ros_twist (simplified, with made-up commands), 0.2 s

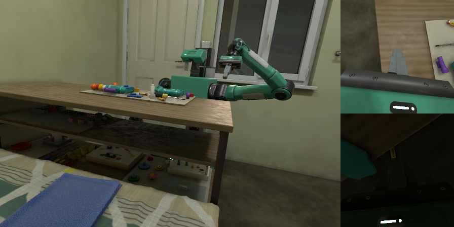R 482 -44 95, 31 -5 -95, -14 -99 1, 30. L 471 360 913, 64 0 -77, 0 -100 0, 0. Camera 1447 623 921, -84 -49 -23, -52 85 8

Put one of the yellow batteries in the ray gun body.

right_twist: {linear: {x: 0.016, y: 0.057, z: -0.023}, angular: {x: 0.03, y: 0.01, z: -0.05}}
right_gripper: {position: 0.030}
left_twist: {linear: {x: 0.000, y: 0.000, z: 0.000}, angular: {x: 0.00, y: 0.00, z: 0.00}}
left_gripper: {position: 0.000}
